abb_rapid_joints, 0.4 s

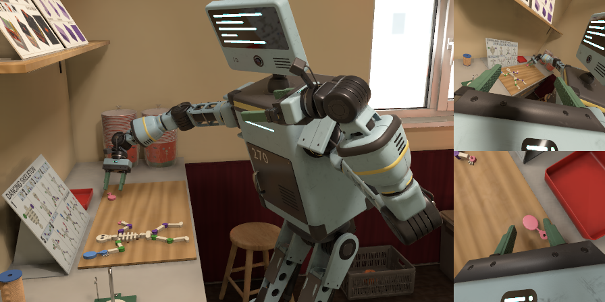R joints 87 72 -97 44 -35 66 -99, 465 -635 875, 37 46 -81, 79 -62 1, 56. L joints 44 69 28 113 -39 78 -9, 334 336 1354, 30 -94 -16, -90 -33 27, 110. Torso joints 471. Base. Camera 868 1186 1528, -44 -86 -27, -89 46 -2
T_ROB_R: MoveAbsJ [86.5,72.2,-97.1,44.3,-34.5,66.5,-99.2], vmax, fine, tool0;
T_ROB_R: g_MoveTo 55.7;
T_ROB_L: MoveAbsJ [44.2,69.0,27.9,112.8,-39.2,78.1,-8.6], vmax, fine, tool0;
T_ROB_L: g_MoveTo 110.0;
Set_torso [470.8];
Set_base [0.0,0.0,0.0];

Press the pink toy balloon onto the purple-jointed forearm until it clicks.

T_ROB_R: MoveAbsJ [86.1,71.1,-97.0,41.8,-34.4,68.1,-101.1], vmax, fine, tool0;
T_ROB_L: MoveAbsJ [44.3,69.0,27.8,112.8,-39.2,78.0,-8.7], vmax, fine, tool0;
